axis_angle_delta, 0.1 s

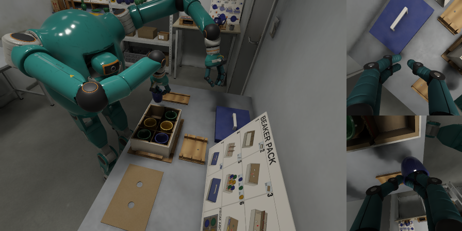R 333 155 121, -16 33 -93, -97 -23 9, 2, tips 0 -10 145, 12 10 146, -12 9 147. L 558 308 184, 30 -8 -95, -52 -85 -9, 12, tips 0 15 146, 12 -14 146, -12 -14 147. Base. Camera 792 -452 645, -39 63 -67, 83 55 3

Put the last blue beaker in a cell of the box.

right position: 1.0 -3.0 2.8; rotation: -0.03 0.02 -1.00 8.8; gripper: 0.0; thumb: 0.0 1.0 -0.4; index: 0.0 -0.7 -0.4; middle: 0.0 -0.9 -0.4
left position: 0.0 0.0 0.0; gripper: 1.2; thumb: 0.0 0.0 0.0; index: 0.0 0.0 0.0; middle: 0.0 0.1 0.0
